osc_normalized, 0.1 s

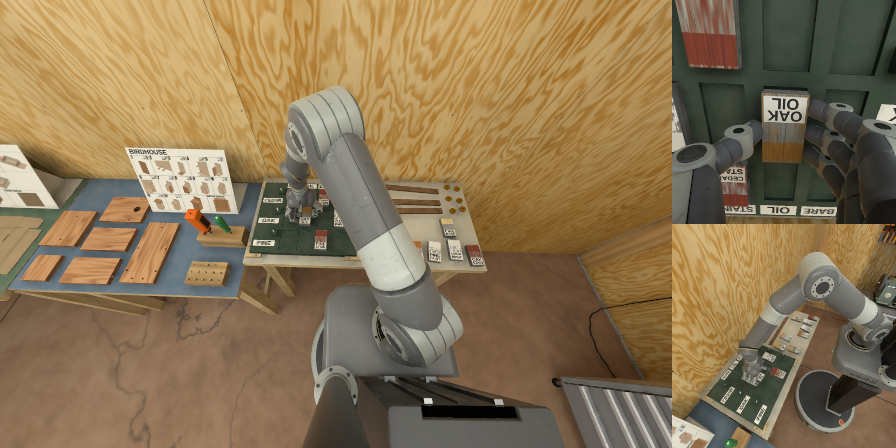R 530 298 55, 0 0 -100, 2 100 0, 45, tips 0 -35 175, 30 33 178, 0 33 178, -30 33 178. Base. Camera 7 158 879, 50 1 -87, 1 -100 0

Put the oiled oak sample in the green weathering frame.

[0.000, 0.000, -0.016, 0.000, 0.000, 0.000, 0.61, 0.000, 0.000, 0.000, 0.000, 0.000, 0.000, 0.000, 0.000, 0.000, 0.000, 0.000, 0.000, 0.000, 0.000, 0.000]
